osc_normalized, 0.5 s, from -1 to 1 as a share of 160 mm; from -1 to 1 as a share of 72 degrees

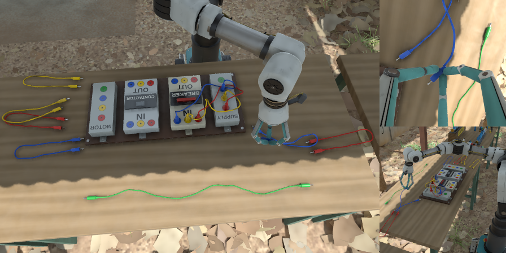R 764 107 107, 15 14 -98, 96 -27 11, 7, tips 0 -15 199, 6 4 198, -6 4 198. Base. Camera 1069 -156 876, -44 2 -90, 8 100 -2

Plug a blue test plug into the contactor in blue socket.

[0.482, -0.542, 0.053, 0.135, -0.141, -0.006, 1.00, 0.000, -0.003, 0.006, 0.001, 0.000, 0.006, -0.006, 0.000, 0.007, 0.000, 0.000, 0.000]
